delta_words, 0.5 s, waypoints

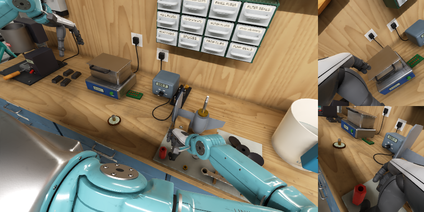R 56 573 359, -42 91 -3, -7 0 100, 30, tips 16 16 107, 16 78 107, 6 44 74. L -342 302 648, 0 100 0, -29 0 -96, 96, tips 15 12 123, 21 -106 124, 4 -106 125. Base. Camera 643, 2 69 72, 100 -4 0

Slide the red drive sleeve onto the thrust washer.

R left 20 down 22 tipaway 0 close 9t501506499i501494500m500500500 L right 0 B500500500
